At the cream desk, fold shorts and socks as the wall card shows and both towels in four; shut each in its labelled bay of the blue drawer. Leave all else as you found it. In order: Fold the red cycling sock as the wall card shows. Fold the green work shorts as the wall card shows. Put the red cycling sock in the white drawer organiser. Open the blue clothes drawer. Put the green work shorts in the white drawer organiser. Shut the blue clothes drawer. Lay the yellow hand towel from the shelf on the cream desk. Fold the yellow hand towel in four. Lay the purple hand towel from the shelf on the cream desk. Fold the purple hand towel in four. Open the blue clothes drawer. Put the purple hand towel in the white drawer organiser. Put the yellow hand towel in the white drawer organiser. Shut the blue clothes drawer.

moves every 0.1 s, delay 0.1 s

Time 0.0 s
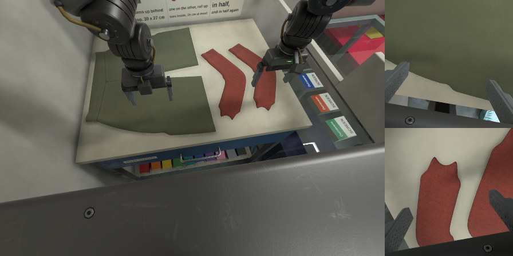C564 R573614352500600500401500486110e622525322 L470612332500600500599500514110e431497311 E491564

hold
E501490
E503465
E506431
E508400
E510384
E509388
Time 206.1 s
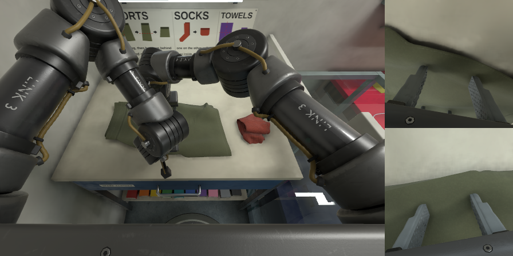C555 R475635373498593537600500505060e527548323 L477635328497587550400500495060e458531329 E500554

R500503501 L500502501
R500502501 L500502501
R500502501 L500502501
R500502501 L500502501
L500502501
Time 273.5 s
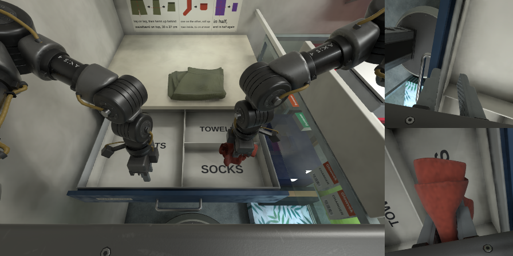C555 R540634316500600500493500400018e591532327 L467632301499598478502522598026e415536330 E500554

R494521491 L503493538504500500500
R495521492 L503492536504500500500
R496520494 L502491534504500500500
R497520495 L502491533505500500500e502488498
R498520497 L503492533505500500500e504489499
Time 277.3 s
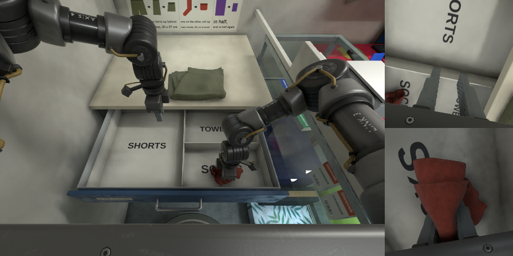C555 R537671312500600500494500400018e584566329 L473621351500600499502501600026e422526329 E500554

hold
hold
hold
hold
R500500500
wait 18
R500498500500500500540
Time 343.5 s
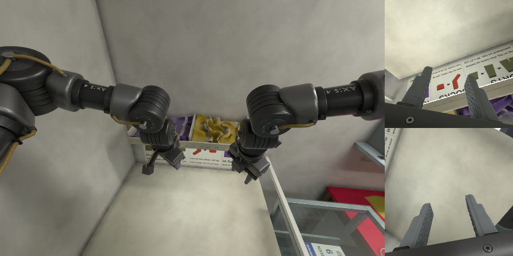C532 R545603351505595532565521427048e594515306 L486603365507590544421479557048e425520327 E507531

R513484528507484493500 L515485522504489495500
R513485534507484492500 L517486528504489494500
R514485541507485491500 L521486534504490493500
R515488545507485490500 L523488538504490493500
R515490547507485490500 L524490539504490493500
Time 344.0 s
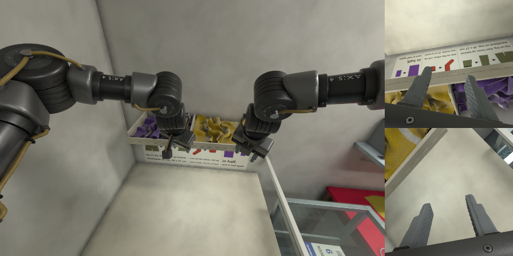C531 R552596370508590544584517449048e593513305 L496596381508586550410485540048e434521329 E507531

R514493547507484490500e492503504 L524493540505489492500
R513495547507485491500e491504505 L524494540505489492500
R513495547507485490500 L523496539505489492500
R513495547507485490500 L523495539504490493500
R513495547507484490500 L523496540504490493500
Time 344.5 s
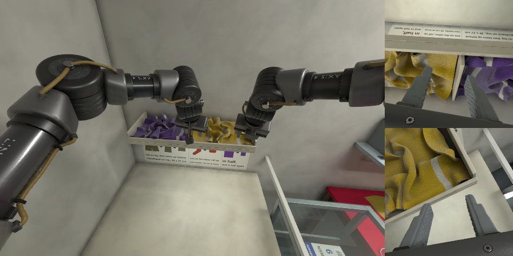C531 R559593393510583556596506474048e588516308 L508593401509581557403495522048e449526330 E507531

R512495544507485491500 L522495537505490493500
R508497529505490494500 L515497524
L506498509502497498500
R498499500
hold
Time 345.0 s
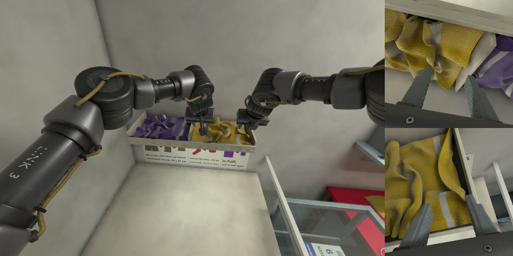C532 R562592403509579561599500486048e586520310 L512592409508579561401500514048e458530330 E507531

R498499499 L499499499
hold
hold
hold
hold
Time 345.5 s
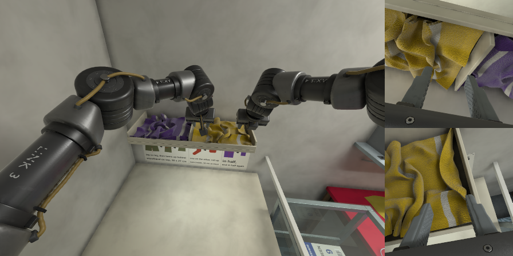C532 R562593403509579561599500486048e586520309 L513592409508579561401500514048e458530329 E507531

R500499499 L500500499
hold
hold
hold
R501501500500500500496 L501501500500500500496
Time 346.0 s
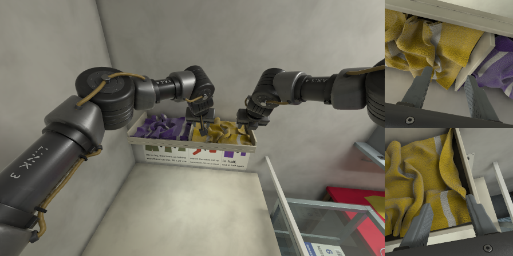C532 R562592403509579561599500486048e586520310 L513592409508579561401500514048e459531330 E507531

R500503499 L500502500
R499505499e503507502 L500504500
R499505499e504509503 L499506500
R499505500e503508503 L500507500499500500500
R500506500e503506502 L500506500
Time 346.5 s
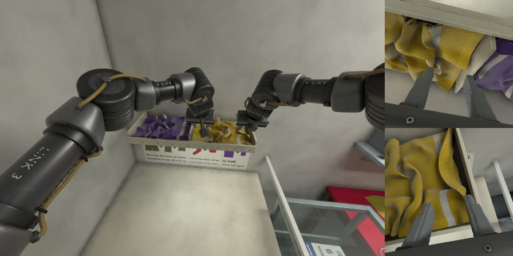C531 R562594403509579561599500486044e588522311 L513595409509579561401500514044e459532330 E507531

R499507500e501507503 L500506500
R500506500499500500500 L500506499
R499505499 L500506499
R499506499 L499505500
R499506499 L499506500499500500500
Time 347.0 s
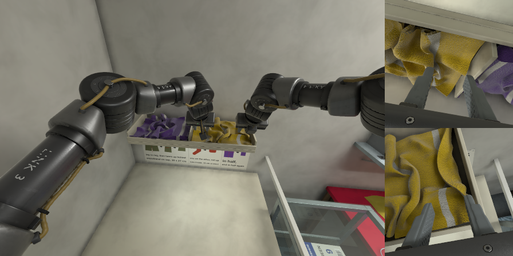C531 R561597403509579560599500486044e588525311 L513598409509579560401500514044e459534331 E507531

R499506500 L500506500
R499506500 L501506500
R499506500499500500500 L500506500
R500506499 L500506500
R499505499 L499506500
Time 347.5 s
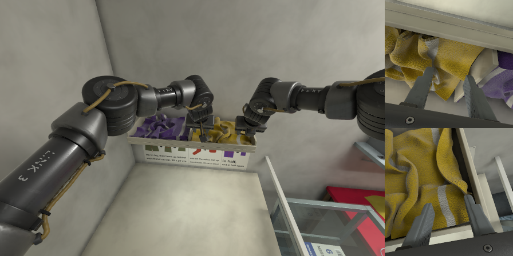C532 R561601402509580559599500486044e587526312 L513601409508580560401500514044e459535331 E507531

R499506499 L500506500499500500500
R499506500 L500506499
R500507500 L500506499
R500506500 L500506500
R499506499499500501500 L499506500
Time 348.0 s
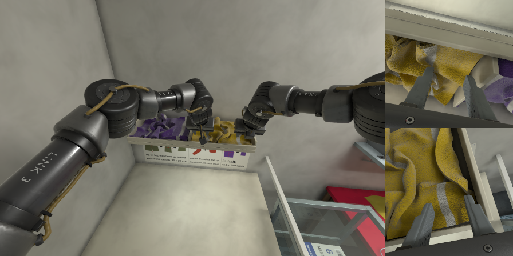C532 R561604403509580559599500486044e587528313 L513604409508580559401500514044e459537331 E507531

R499505499 L500506500
R499505499 L499506500
R500506500 L500506500499500500500
R500506500 L500506499
R499506500 L500506499
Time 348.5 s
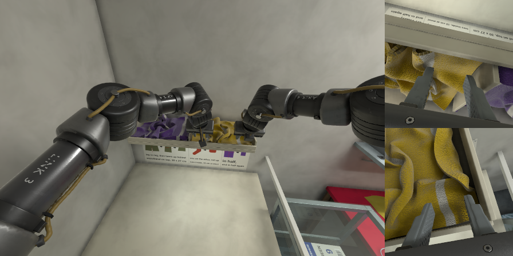C532 R561607402508581559599500486044e588530313 L513607409508581558401500514044e460539332 E507531

R499506499 L500506499
L500504500
hold
R500499500
hold
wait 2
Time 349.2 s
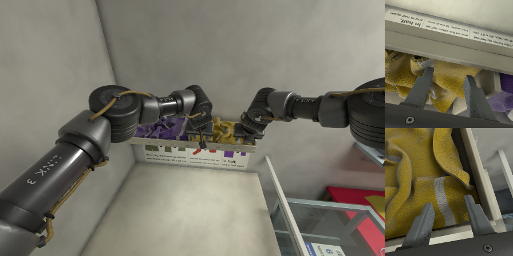C532 R560608402508581559599500486044e588531314 L513609409508581558401500514044e460540332 E507531

hold
R499499500 L499499500
hold
R499499500
L499500499
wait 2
L500500500
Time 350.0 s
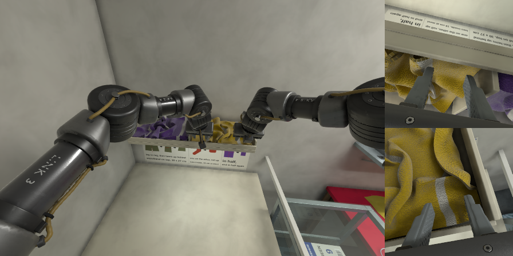C532 R560608402508581559599500486044e587531314 L512608409508581558401500514044e459540332 E507531

R500502500 L500501500
R500503500 L500503500
R500504500 L500504500
R500503500 L500504500
R500503500 L500503500
R500503499 L500503500
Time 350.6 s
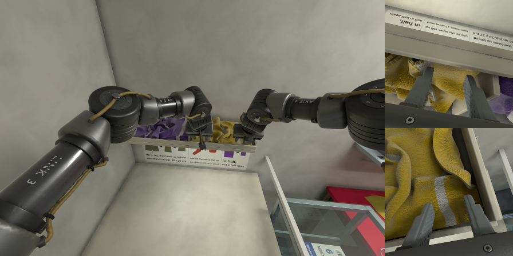C532 R560610402508581559599500486044e587532314 L512610409508581558401500514044e459541332 E507531

R500503499 L500503499
R500504499 L500503499
R500504500 L500503500
R500504500 L500504500
R500503500 L500504500
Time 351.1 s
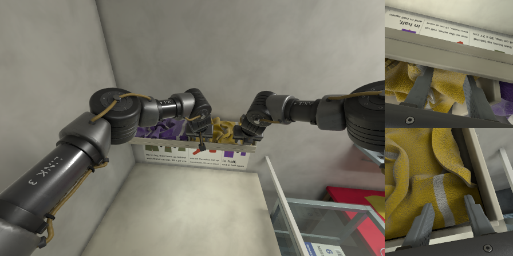C532 R560611402508581559599500486044e587533314 L513612409508581558401500514044e459542332 E507531

R500503500
hold
R500500500 L500502500
hold
hold
hold
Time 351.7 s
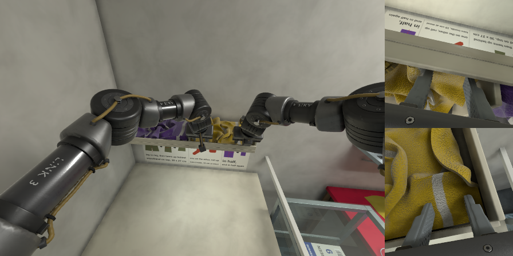C531 R560612402508581559599500486044e587534315 L513612409508581559401500514044e459543333 E507531

R500502500
R500503500 L500503500
R500504500499500500500
R500504500
hold
L500504500
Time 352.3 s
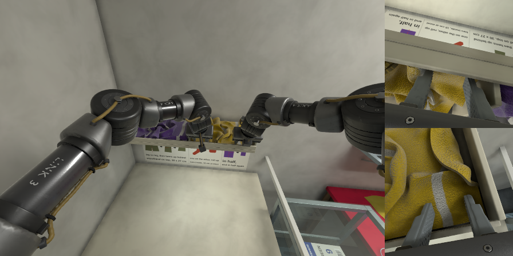C531 R560613403508581559599500486044e587534315 L513612409509580559401500514044e459543333 E507531

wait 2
R500503501500500500490 L500503500499501500490
R500504501500500500490 L500504500499501500490
R500504500499500500490 L500504500499500500490
R500504500499500500490 L500503500499500500490
R500504501499500500490 L500504501499500500490
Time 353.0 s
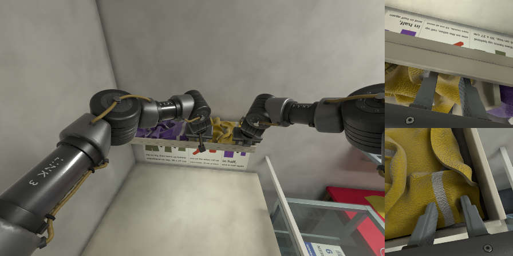C531 R560613403508581559599500486034e587534315 L513612409509581559401500514024e459543333 E507531

R500504501499500500490 L500504501499500500490
R500504501499500500490 L500504501499500500490
R500504501499500500490 L500504501499500500493
R500504501500500500492 L500504501499500501494
R500504501500500500492
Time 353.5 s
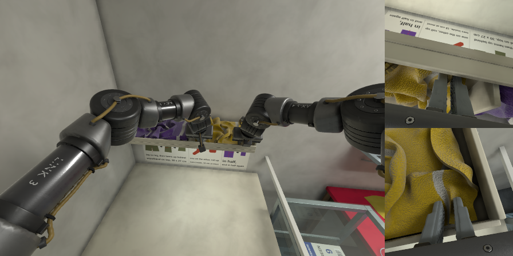C531 R560613403508581559599500486015e587534315 L513612409509581558401501514005e459543333 E507531

R500504501499500500493
L500504501500500500500
hold
L500504501499500500490
hold
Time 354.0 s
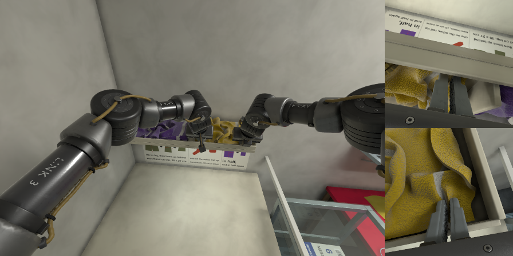C531 R560613403509581559599500485006e587534315 L513612409509580559401500514004e459543333 E507531

hold
hold
hold
hold
L499505501
R500505501
L499504501
R500504501
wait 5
L500505501
R500505501
L499504501
R500504501
hold
hold
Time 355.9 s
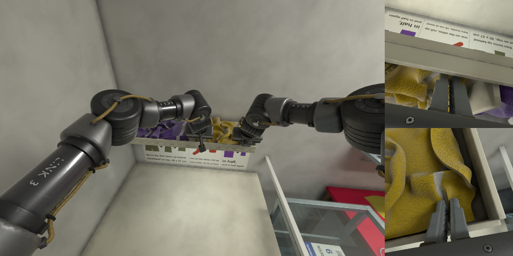C531 R560613403508581559599500485006e587534315 L513612409509581558401500514004e459543333 E507531

L500505501
R500505501
L500504501
R500504501
hold
hold
hold
R500505501
hold
R500504501
hold
hold
hold
R500505501
hold
R500504501
hold
L500505501
R500505501
L500504501
R500504501
hold
hold
R500505501
hold
R500504501
L500505501
hold
hold
R500505501 L500504501
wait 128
R500500501 L499499501
R500494500 L499495500
R500490500 L499491500
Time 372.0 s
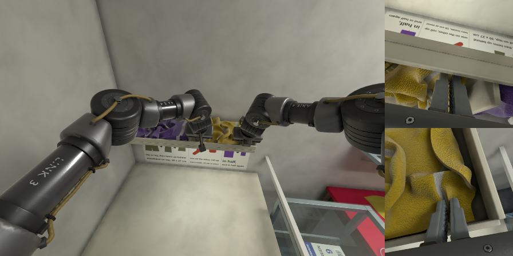C532 R560612402509581558599500485006e587534314 L512611409508581558401500514004e459542332 E507531

R499487499 L500488499
R499486497 L500485498
R500486497 L500486498
R500486498 L500487499
R500488499 L500489499
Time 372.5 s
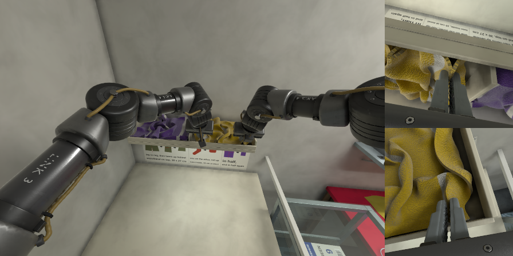C531 R560605402509581558599500485006e588530314 L512605409508581558401500514004e459538332 E507531

R500493500 L500492500
R500497500
hold
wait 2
R500491496 L499492496
R500482493 L498483493
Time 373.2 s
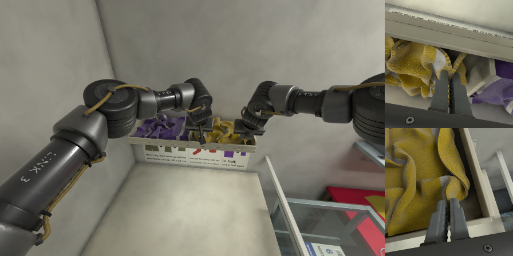C532 R560603401508581558599500485006e588528313 L512603408508581558401500514004e458536331 E507531

R500475490 L497476491
R499475489 L497475490
R499476488 L498477488
R499478487 L497478487501500500500
R499480483 L495481484
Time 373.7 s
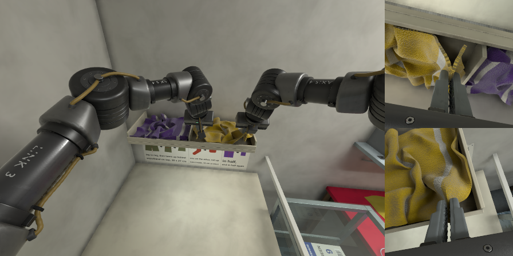C531 R560592397508581558599500486006e591520309 L511592404508581558401500514004e455528330 E507531

R499481479 L494481480
R499484474e511481487 L493484474
R500486471e512482486 L492485472
R500489469e512484486 L491489471e484481494
R500492469 L491491471e485478491
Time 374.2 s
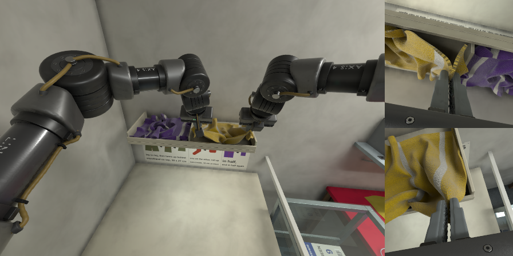C531 R560583383509581558599500486006e596511302 L507584391508580559401500514004e446520328 E507531

R500493470 L491493471e486479491
R500495470 L491494472e487480491
R500496470501500500500 L490496471500501500500e487480490
R501496470502500499500 L489497471502501500500e488481490
R501498469503500499500 L489498470503500499500e490480488
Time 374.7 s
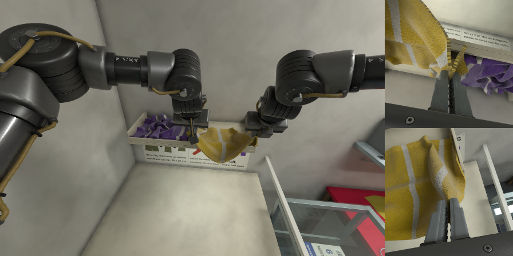C532 R560581368509580560599500486006e602506296 L502581376509580560401500515004e439510323 E507531

R501499469 L489499471e493481488
R502502468502500500500 L489501471502500500500e493485490
R502503469503500500500 L489503472503500500500e496485489
R502504470503500499500 L489503472503500500500e499482487
R502504470502500499500 L489503471503500500500e501483487
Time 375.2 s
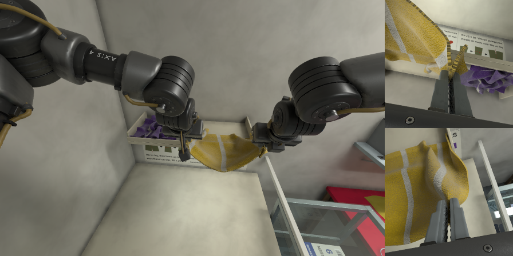C532 R560581354509577563599500486006e605502291 L497582364509577564401500515004e437501317 E507531

R501502470502500500500 L488503471502500500500e501487490
R501502471503500500500 L489503473502500499500
R501501481 L493501482
L497501493501500500500
R500501500
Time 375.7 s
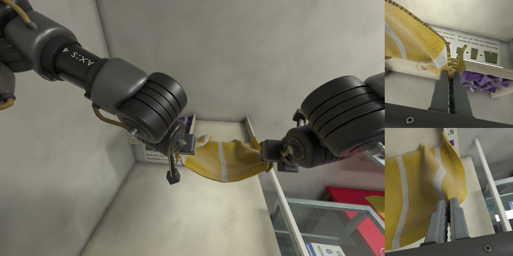C531 R561582342509574567599500486006e605498289 L493583352510574566401500515004e437497314 E507531

hold
hold
hold
hold
R499499498 L500499497
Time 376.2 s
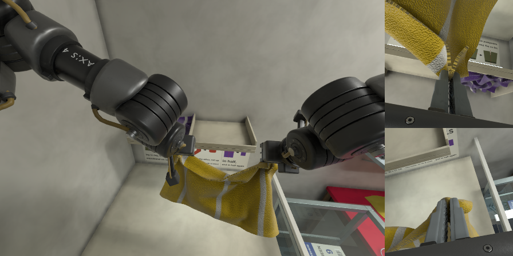C532 R561582342509574566599500486006e605498289 L493583352510574566401500515004e437497314 E507531

L500499498
hold
hold
hold
hold
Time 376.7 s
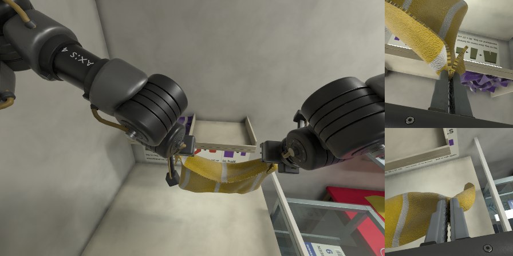C532 R561582342509574566599500486006e604498289 L493583351510574566401500515004e437497314 E507531

hold
hold
hold
hold
hold
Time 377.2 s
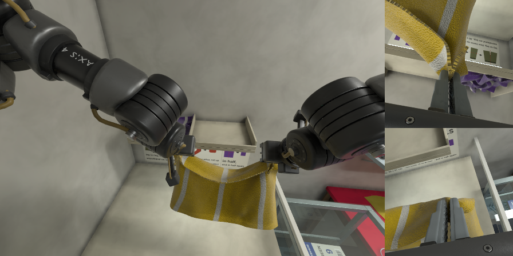C531 R561582342509574566599500486006e604498289 L493583352510574566401500515004e437497314 E507531

hold
hold
hold
hold
hold
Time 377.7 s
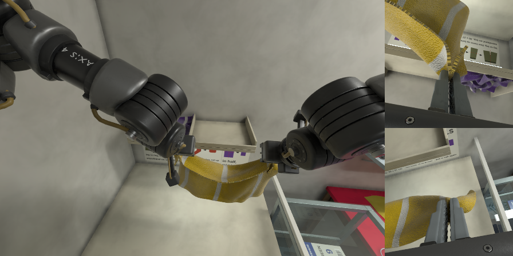C531 R561582342509574566599500486006e604498289 L493583352510574566401500515004e437497314 E507531

hold
hold
hold
hold
hold
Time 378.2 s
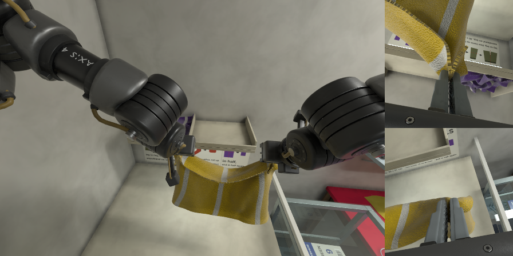C532 R561582342509574566599500486006e604498289 L493583352510574566401500515004e437497314 E507531

hold
hold
hold
hold
hold
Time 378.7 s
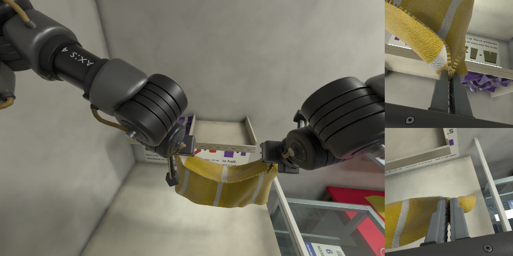C532 R561582342509574566599500486006e604498289 L493583352510574566401500515004e437497314 E507531

hold
hold
hold
hold
hold
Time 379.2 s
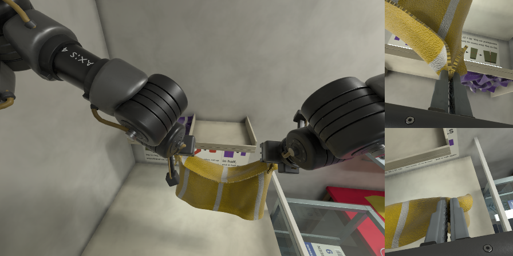C532 R561582342509574566599500486006e604498289 L493583352510574566401500515004e437497314 E507531

hold
hold
hold
hold
hold
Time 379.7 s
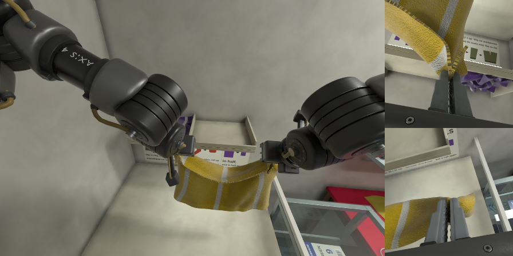C532 R561582342509574566599500486006e604498289 L493583352510574566401500515004e437497314 E507531

hold
hold
hold
hold
hold
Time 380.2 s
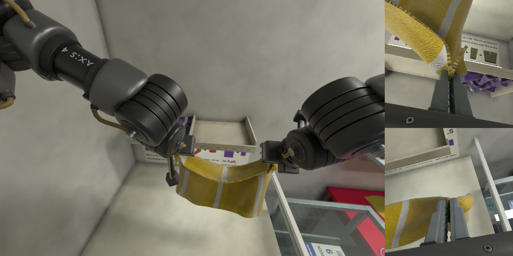C532 R561582342509574566599500486006e604498289 L493583352510574566401500515004e437497314 E507531

hold
hold
hold
hold
hold
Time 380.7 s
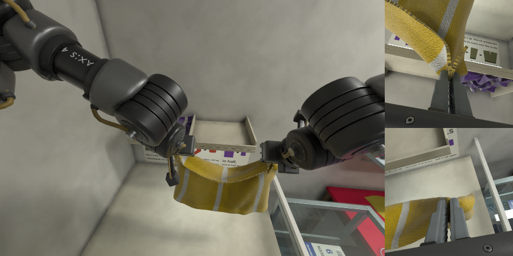C532 R561582342509574566599500486006e604498289 L493583352510574566401500515004e437497314 E507531

hold
hold
hold
hold
hold
